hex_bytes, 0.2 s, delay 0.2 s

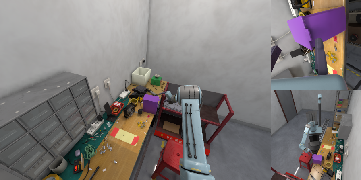R 271 627 723, -57 61 55, 59 77 -24, 72. Base. Camera 1559, 0 58 82, 100 0 0

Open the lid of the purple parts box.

7BF7F791180E7D37DD000800800800
